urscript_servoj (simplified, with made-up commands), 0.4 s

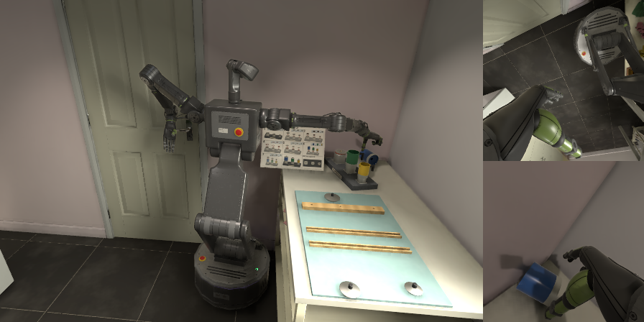R joints 33 92 -52 64 56 -31 65, 394 -809 126, 23 -19 -95, 45 -85 28, 96, tips 15 -12 123, 24 106 124, 7 106 125, -10 41 66, -21 39 59. L joints 16 134 -62 138 115 -69 30, 20 380 161, -88 -37 -30, -22 -25 94, 96, tips 15 12 123, 21 -106 124, 4 -106 125, -13 -107 122, -28 -104 102. Torso joints 458. Base. Camera -1423 -372 785, 88 20 -42, 23 -97 2
right: servoj([0.5756, 1.6093, -0.9055, 1.1224, 0.9715, -0.5485, 1.1260])
right: rq_move(0)
right: set_thumb([0.015, -0.012, 0.123])
right: set_index([0.024, 0.106, 0.124])
right: set_middle([0.007, 0.106, 0.125])
right: set_ring([-0.010, 0.041, 0.066])
right: set_little([-0.021, 0.039, 0.059])
left: servoj([0.2820, 2.3329, -1.0778, 2.4119, 2.0102, -1.2115, 0.5310])
left: rq_move(0)
left: set_thumb([0.015, 0.012, 0.123])
left: set_index([0.021, -0.106, 0.124])
left: set_middle([0.004, -0.106, 0.125])
left: set_ring([-0.013, -0.107, 0.122])
left: set_little([-0.028, -0.104, 0.102])
set_torso([0.458])
set_base([0.000, 0.000, 0.0000])

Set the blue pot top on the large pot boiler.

right: servoj([0.5802, 1.5938, -0.8996, 1.1058, 0.9751, -0.5512, 1.1088])
right: set_index([0.023, 0.106, 0.124])
right: set_middle([0.006, 0.107, 0.126])
right: set_little([-0.022, 0.039, 0.059])
left: servoj([0.2775, 2.3280, -1.0626, 2.4129, 2.0150, -1.2177, 0.5430])
set_base([-0.001, 0.000, 0.0002])
